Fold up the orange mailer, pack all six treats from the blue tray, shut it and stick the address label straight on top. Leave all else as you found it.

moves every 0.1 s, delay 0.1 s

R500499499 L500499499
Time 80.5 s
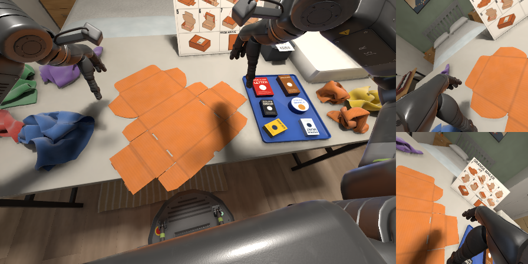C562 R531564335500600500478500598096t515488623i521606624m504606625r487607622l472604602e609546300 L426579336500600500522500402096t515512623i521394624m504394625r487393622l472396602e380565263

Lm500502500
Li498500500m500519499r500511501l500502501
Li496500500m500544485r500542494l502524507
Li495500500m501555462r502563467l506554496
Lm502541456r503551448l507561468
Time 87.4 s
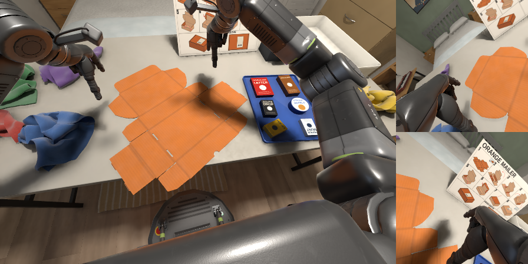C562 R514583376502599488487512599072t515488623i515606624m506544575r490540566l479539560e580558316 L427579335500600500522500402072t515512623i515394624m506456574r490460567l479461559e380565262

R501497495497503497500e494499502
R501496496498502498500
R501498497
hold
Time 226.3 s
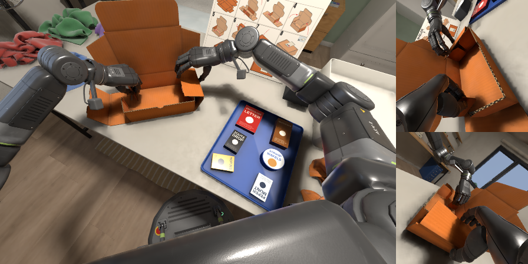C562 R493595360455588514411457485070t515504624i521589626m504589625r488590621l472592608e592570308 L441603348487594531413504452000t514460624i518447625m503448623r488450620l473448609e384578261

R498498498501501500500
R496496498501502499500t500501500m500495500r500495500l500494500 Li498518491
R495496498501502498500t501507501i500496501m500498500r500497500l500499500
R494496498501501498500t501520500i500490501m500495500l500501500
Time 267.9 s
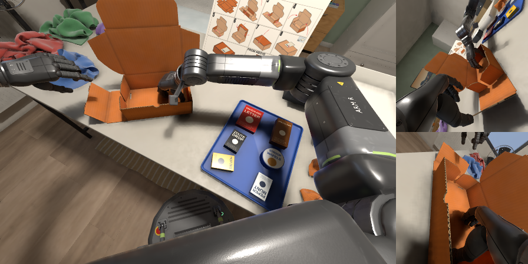C562 R477611349506599516410499544067t514505624i520590625m504586625r487589622l473587610e574557319 L405585338519584551413538470054t515497626i518407627m505450604r489448607l476440605e367567234

Li499494498m501502489
Lm500501495l500499488
Lm500500497r500500498
Rt502509500 Lr500499499l500499497
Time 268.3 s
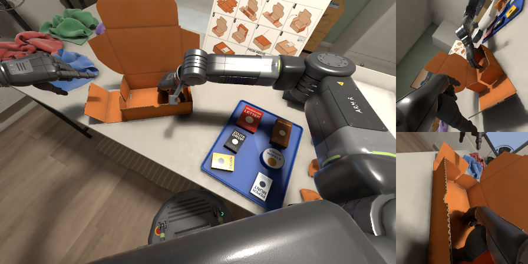C562 R477611349507599516410499544067t514505624i520590625m504586625r487589622l473587610e573557319 L405585338519584551413538470071t515512623i515395624m506457577r490460567l478462563e367567234

Rt502507501i501496501m500501500
Rt502504501i501497501 L500504501t500490501i500505501l501500499
Ri501498501 L500513501t500485502i500510502
Rt501503500m500501500 L501521501t500485501i500511501e500504497
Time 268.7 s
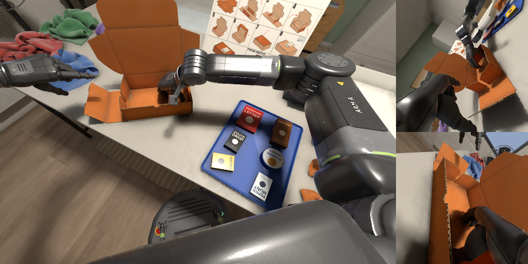C562 R477611349506599516410499544068t514505625i520589625m504587625r487589622l473588610e573557319 L405586338519584551413538470064t515506624i515398625m506456574r490460566l478461560e367567234

Rt502505500i501498500 L502525500t500488500i500513500
Rt502507500i501497500m500499500 L501524500t500489500i500511500
L501523501t500494500i500512500
Rt502505500i501498500m501500500 L503518501500500501500t500494500i500506500
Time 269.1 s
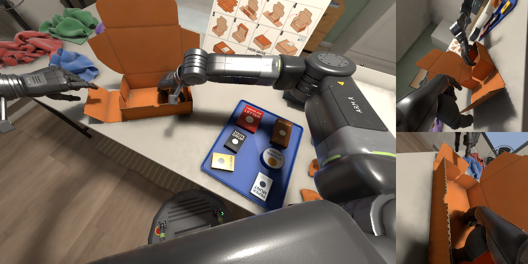C562 R477611349506599516410499544068t514505624i520589625m504587625r487589622l473588610e574557319 L405595337519584551413538470040t515490624i515414625m506456574r490460566l479461560e367569233

Rt502504500m500501500 L506511501499499502500i500505500
L508505502499499502500i500504500
Rt501503501i501499501 L508503502499499502500t500497500
L508504502499499502500t501495500i501507500m500500499r500500499
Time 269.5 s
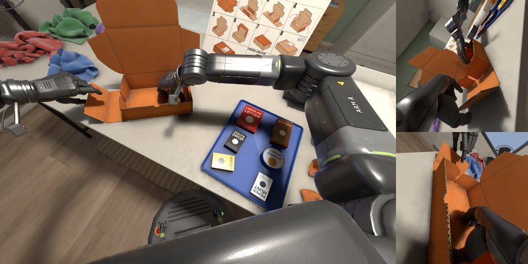C562 R477611349506599516410499544069t514505624i520589625m504587625r487589622l473588610e574557319 L407600338517585550412536469032t515486624i515421625m506456574r490460566l479461560e368571233

Rt501502501m500501500 L508504501499499502500t501500500i500501500m499500500r501500500
L507503501t501500500m500500501
Rt502504500i501498500 L504501501t499501500m500500501
Rt502507500i501497500m500499500
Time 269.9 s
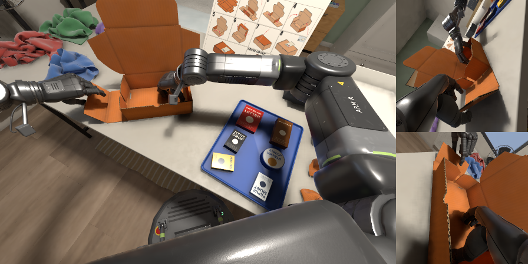C562 R477611349506599516410499544069t513505624i520589625m504588625r487589622l473588609e574557319 L410601338514586549412534467029t516484624i515423625m506456574r491460566l479461560e368571234

Rt502509500i501496500m500498500 Lr499500500
Rt502507501i501497501m500499500
Rt502505501 Lt500497500i500502500
Rt502504500i501498500m500501500 Lt501495500i500505500
Rt502503500i501498500
Rt502506500i501497500 Lt500495500i500505500
Rt502505501i501498501 Lt500496500i500505500
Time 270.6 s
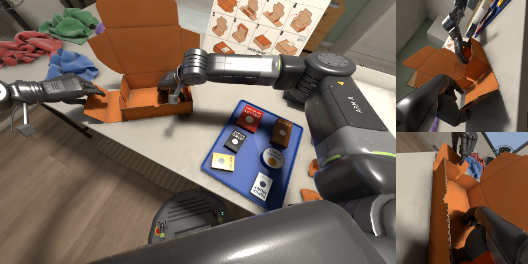C562 R477611349506599516410499544068t514505624i520589625m504587625r487589622l473589609e574557319 L410602338514586549412534467024t515480625i515427625m506456575r490460566l479461560e368572234

Rt502504501 Lt500496500i500505500
Rt502503500 Lt500495500i500505500
Lt500495500i500505500
Rt502506500i501497500 Lt500495500i500505500
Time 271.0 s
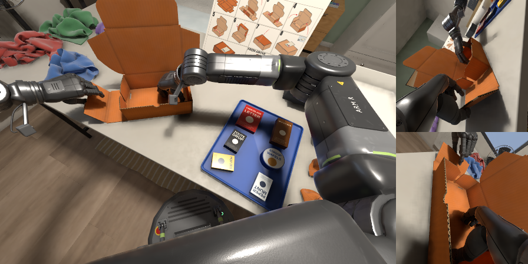C562 R477611349506599516410499544068t514505624i520589625m504587625r487589622l473589609e573557319 L410602338514586549412534467017t515476625i515432626m506456575r490460566l479461560e368572234

Rt502505500i501498500 Lt500501500i500505500
Lt500502500i500505500
Rt502503501 Li500506500
Ri501499501 Li501506500
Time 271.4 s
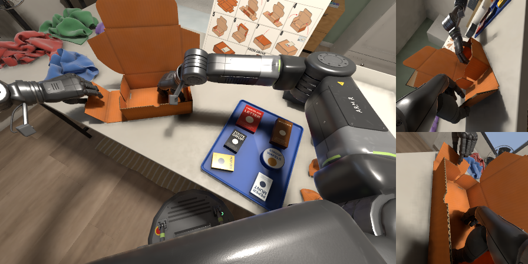C562 R477611349506599516410499544069t514505624i520589625m504587625r487589622l473589609e574557319 L410602338514586549412534467012t515474625i516438626m506456575r490460566l479461560e368572234

Li501506500
Rt501502500 Li501506500
Rt501504500i501499500 Li500506500
Rt502506500i501498500 Lt501490498i501507497m500500499r500500499
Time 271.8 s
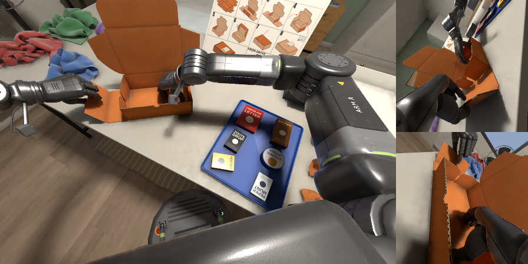C562 R477611349506599516410499544068t514505624i520589625m504587625r487589622l473589609e574557319 L410602338514586549412534467010t515475625i516444626m506456575r490460566l479461560e368572234

Rt502505500 Lt500496499i500503499r501500500
Rt502504501 Lt500496499i500502499r501500500
Rt502503501i501498501 Lt501488497i502510496m500500498r500500499l500499498
Ri501499501 Lt502476492i504520489m500500497r499500497l500500497
Lt503471488i505525485m500500497l501500497
